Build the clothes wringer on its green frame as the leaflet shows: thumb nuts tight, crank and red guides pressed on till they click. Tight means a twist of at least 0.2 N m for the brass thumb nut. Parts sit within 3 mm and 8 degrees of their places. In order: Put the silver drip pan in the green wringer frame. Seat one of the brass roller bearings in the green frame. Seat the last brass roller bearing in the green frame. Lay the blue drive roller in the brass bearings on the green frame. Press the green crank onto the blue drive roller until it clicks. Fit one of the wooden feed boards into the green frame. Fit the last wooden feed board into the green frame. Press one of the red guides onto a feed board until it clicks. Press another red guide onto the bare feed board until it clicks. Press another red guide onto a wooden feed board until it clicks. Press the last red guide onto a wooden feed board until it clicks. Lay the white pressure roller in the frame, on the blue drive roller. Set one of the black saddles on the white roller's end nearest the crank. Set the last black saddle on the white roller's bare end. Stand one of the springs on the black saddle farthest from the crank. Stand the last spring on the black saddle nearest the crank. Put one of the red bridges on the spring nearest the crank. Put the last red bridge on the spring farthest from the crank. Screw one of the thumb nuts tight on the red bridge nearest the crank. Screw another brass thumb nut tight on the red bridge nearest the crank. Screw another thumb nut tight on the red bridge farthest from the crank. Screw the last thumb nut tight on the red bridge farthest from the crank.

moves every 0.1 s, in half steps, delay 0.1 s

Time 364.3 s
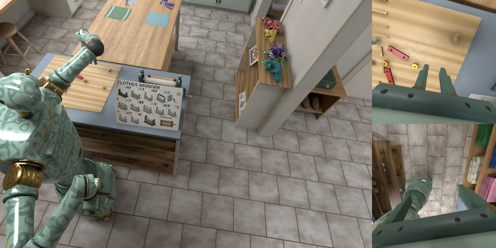C557 R431737308500600501513501401110e390704250 L353769552501600499599499483026e392689497

L375532537501502502500
L375534537e409534567
L376538539
L379540537
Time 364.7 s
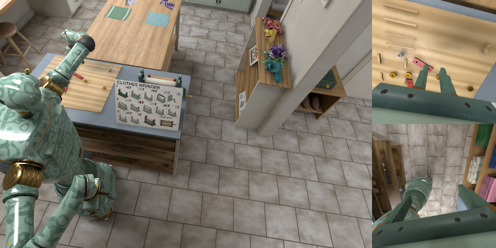C557 R431737308500600501513501401110e390704250 L330776558500600499598500482026e378694508

L394538531502502499500
L417536526
L442530519
L464524513
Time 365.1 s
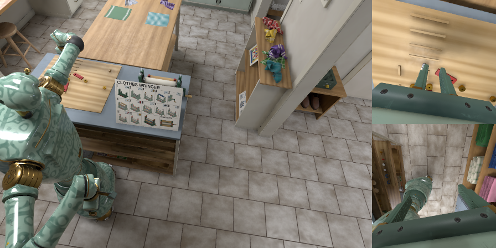C557 R430737308500600501513501401110e390703250 L308785565501600499598499481026e356705517

L483514507
hold
hold
hold
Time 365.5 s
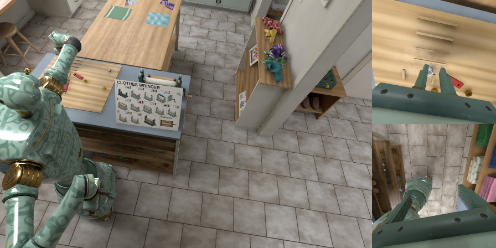C557 R431737308500600501513501401110e390703250 L306786566501600500598499481026e353706518

hold
L493500483501500502509
L489506467
L487524464
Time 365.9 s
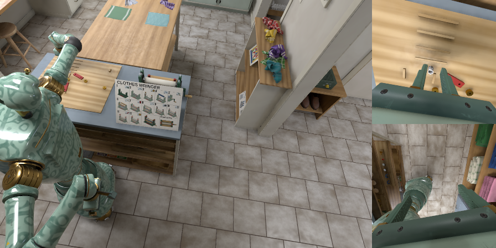C557 R431737308500600501513501401110e390703250 L305787563500600500598500481035e355705518

L491544471
L493548483
L497538495
L499526498
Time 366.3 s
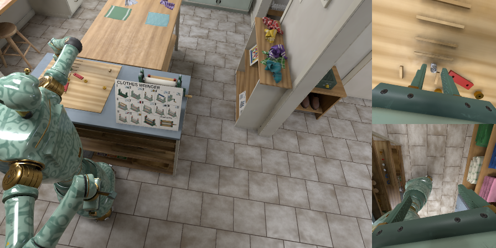C557 R430737308500600501513501401110e390703250 L304796559500600500598500481035e353708518

L502516499
L500508500
hold
hold
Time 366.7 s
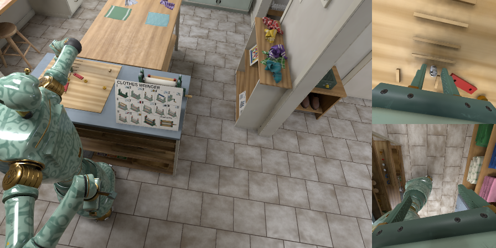C557 R431737308500600501513501401110e390703250 L304798559500600500598500481035e353709518

hold
L500498500500500500465
hold
hold
hold
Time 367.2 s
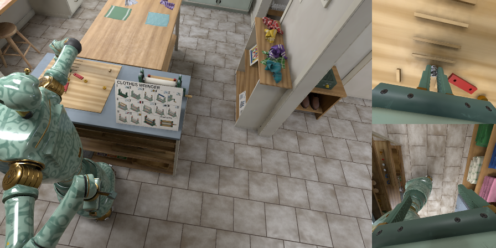C557 R431737308500600501513501401110e390703250 L304798559500600500598500481015e353709518

L500486500
L500464500
L511444492
L534436475
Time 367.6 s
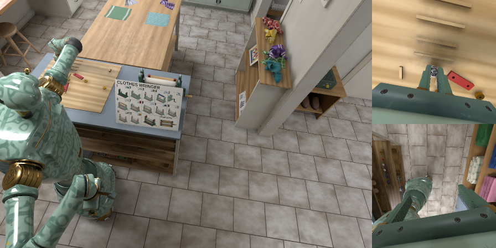C557 R430737308500600501513501401110e390703250 L304793559500600500598500481015e354708518

L555438464
L569448454
L573458450e578454463
L575464449e575456458
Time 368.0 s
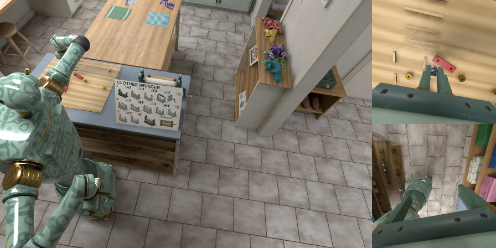C557 R431737308500600501513501401110e390703250 L316781551500600501598501481015e369699513

L576466448e572460452
L576470448e569462447
L578472447e567470444
L580476446e566472437
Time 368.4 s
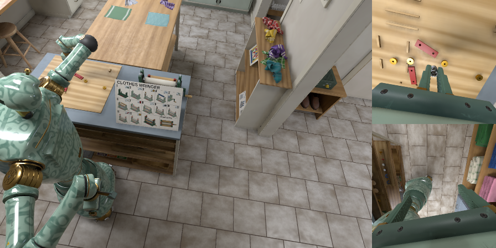C557 R431738308500600501513501401110e391704250 L332774540500600501598501481015e384690503

L571484451
L560496459
L543506470
L528512480
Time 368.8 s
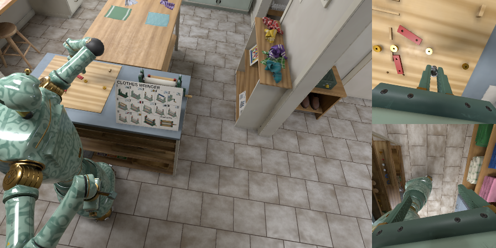C557 R431738308500600501513501401110e391704250 L346772530500600501598500481015e397686491

L515510490
hold
L502500499
hold
hold
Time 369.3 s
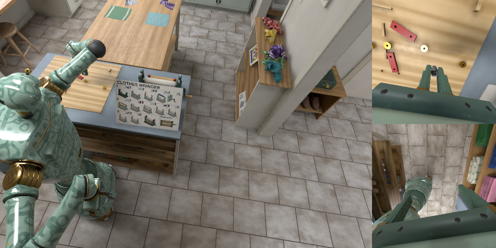C557 R431737308500600501513501401110e391704250 L349773528500600500598500481015e399686488

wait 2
B502499501
B505498503
B508497505
B511496506
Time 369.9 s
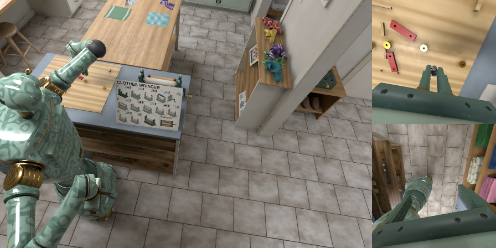C557 R432737308501600501513501401110e392704250 L350773528500600500598500482015e400686488

B515494508
L499500498 B518493510
B521492512
B523491513
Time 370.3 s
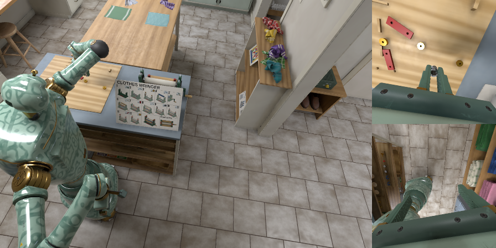C557 R441737309500600501516501401110e401704250 L353774526500600500599500484015e404686488

B526490515
B528489516
B530489517
B531488517
